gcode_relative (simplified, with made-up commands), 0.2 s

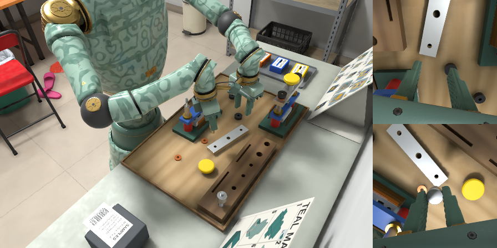R 503 -99 138, 13 12 -98, 74 -67 1, 23. L 534 41 115, 0 0 -100, -97 25 0, 39. Base. Camera 870 -676 822, -45 54 -71, 79 61 -4

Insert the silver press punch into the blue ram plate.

T1 G91 G1 X-37.5 Y27.2 Z6.0 A0.0 B0.0 C0.8 S0.5
